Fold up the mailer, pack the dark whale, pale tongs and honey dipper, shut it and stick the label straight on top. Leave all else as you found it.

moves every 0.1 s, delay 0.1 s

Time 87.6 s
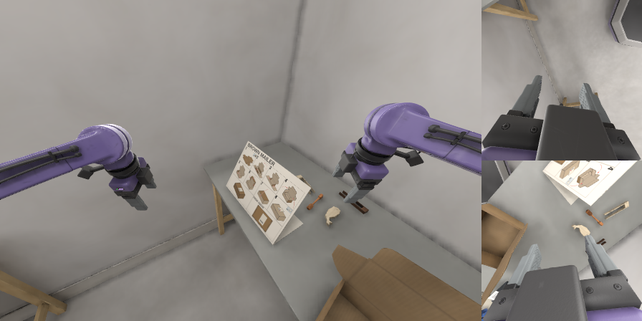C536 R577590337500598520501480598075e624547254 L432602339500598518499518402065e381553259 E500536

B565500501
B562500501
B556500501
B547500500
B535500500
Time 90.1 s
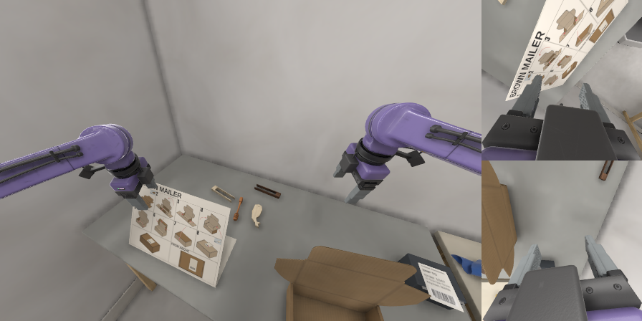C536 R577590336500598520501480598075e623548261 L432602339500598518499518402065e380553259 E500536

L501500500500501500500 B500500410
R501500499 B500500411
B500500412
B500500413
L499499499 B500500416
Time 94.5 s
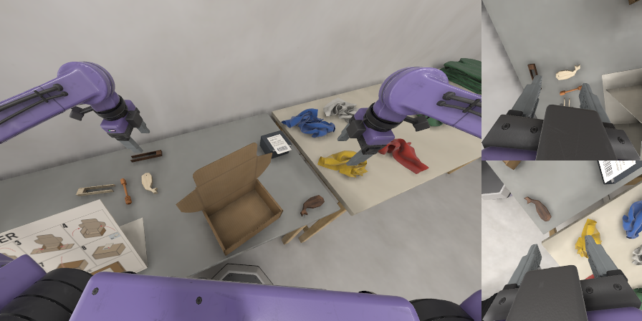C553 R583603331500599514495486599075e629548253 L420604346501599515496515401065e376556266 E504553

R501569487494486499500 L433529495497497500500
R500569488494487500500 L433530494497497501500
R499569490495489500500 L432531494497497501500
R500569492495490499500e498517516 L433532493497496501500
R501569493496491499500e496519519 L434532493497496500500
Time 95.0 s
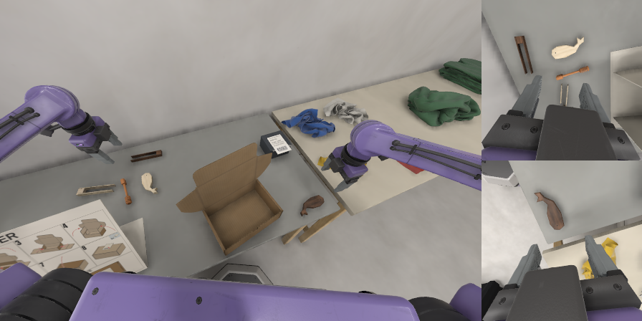C553 R583634326499600505474495596075e631558258 L390618344501599511501511401065e371569256 E504553

R501567494497492500500 L435533492497496500500
R500561496498495500500 L437536492497496500500
R500552498 L438539491497496501500
R500533500 L442544492497495501500
R500515501501500500500 L447549492496494501500
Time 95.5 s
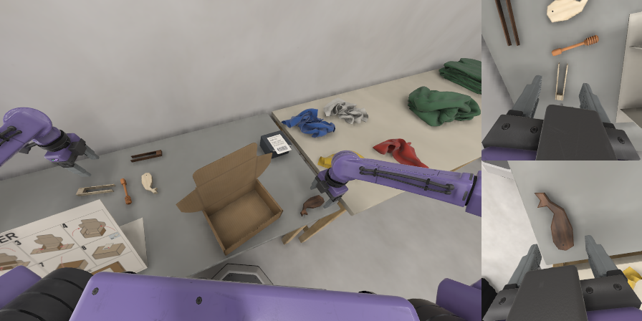C553 R583663323500600499464501593075e628565267 L361633340501600506507506400065e370574254 E504553

L456555494496494501500
L465559495497494501500
L479559498e511504534
Re501501499 L490553500500498501500e511511529
R500500500 L498536502e506511518
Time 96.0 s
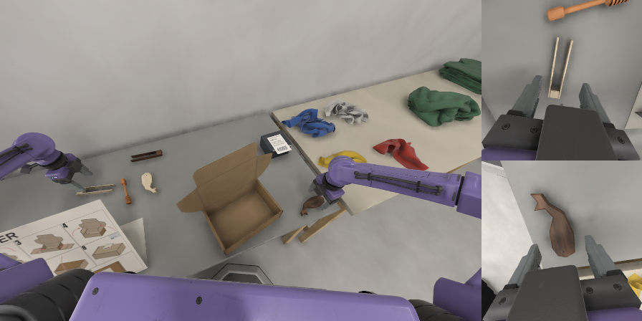C553 R583667323500600500464500593075e627566268 L343658337501600500515500401065e374571266 E504553

hold
hold
L500499500
hold
R500501500 L500502500
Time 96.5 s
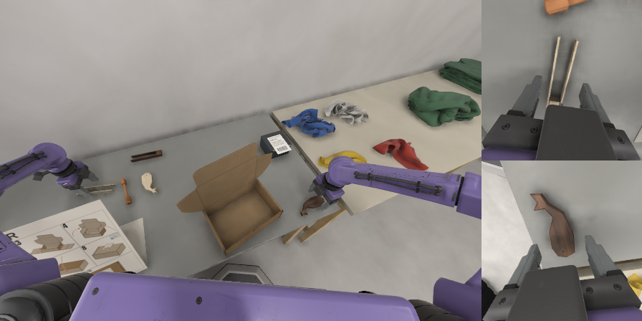C553 R583667324500600500464500593075e627566268 L342667337500600500516500401065e376574271 E504553

R501510501 L499511501500501500500
R502519501 L498520502
R503523501 L498523502500502500500
R502520501 L499519502
R501512500 L500511501
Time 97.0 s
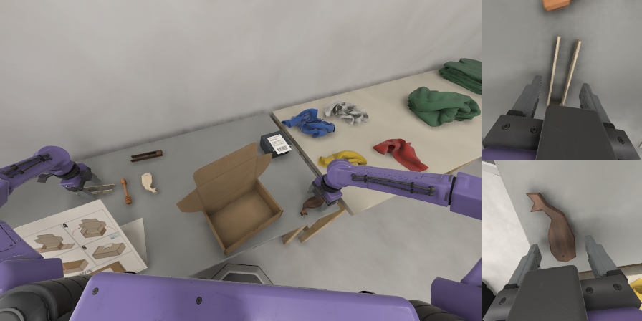C553 R584672324500600500464500593075e626568271 L342672338500600500515500401065e378576274 E504553

hold
hold
hold
R500500500
R500500500500500500460 L500500500500500500460
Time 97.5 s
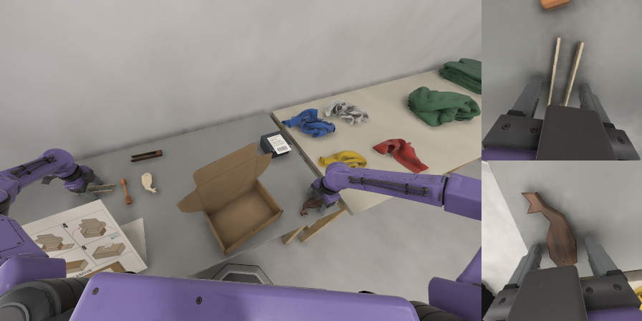C553 R584675324500600500464500593075e625569272 L341675338500600500514500401065e379578276 E504553

R500500500500500500460 L500500500500500500460
R500500500500500500460 L500500500500500500460
R500500500500500500490 L501500500500500500490
R500500500500500500490 L501500500500500500490
R500500500500500500490 L500500500500500500490
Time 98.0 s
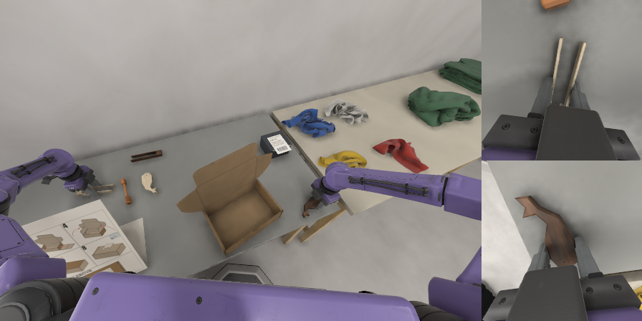C553 R584675324500600500464500593043e625569272 L342675338500600500514500401031e379578276 E504553

hold
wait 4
R500483500e506497490 L502482500
R498465499 L506465500
R490448498502499501500 L519452500500499500500
R479443495503499502500 L534451498500498499500
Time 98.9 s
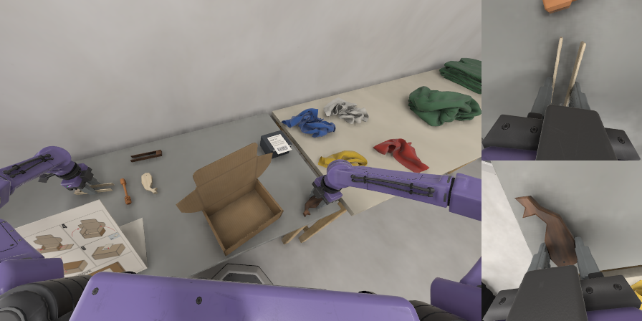C553 R584670323500600500464500593043e627568268 L342670338500600500514500401031e377575272 E504553

R464447494503498502500 L547452499500497499500
R453453494503498502500e493480505 L552454500500497498500
R444463494502498502500e486481517 L554455499500497498500
R439469495502499502500e480480524 L555455498499497498500
R436476494502500502500e471480532 L556455496499497499500
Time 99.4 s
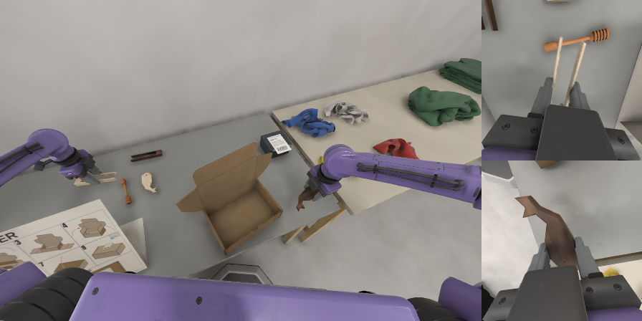C553 R568648322497600505462494592043e626559267 L361649338501600501518501402031e371572257 E504553

R434482494502500502500e465479535 L556455496499497499500
R432488493502500502500e459482537 L556456494500497499500
R432494494502499501500e453485538 L556457494500497498500
R431502493502500501500e448491538 L557458492500497498500
R434511494502500501500e445497536 L557458491499497498500
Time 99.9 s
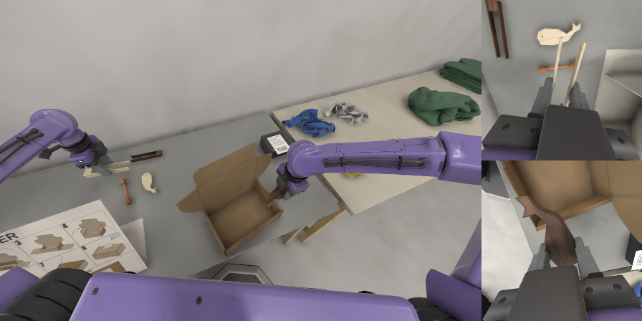C553 R538640319496600508462491592043e610550283 L386629336502600502522502403031e370575252 E504553

R444526494502501501500e449506532 L558459490499497498500
R459540495e455519528 L559460489499497498500
R477550496e468528522 L560461487499497498500
R490553499e481530516 L561462486499496498500
R499553500e487532512 L561463484499496498500
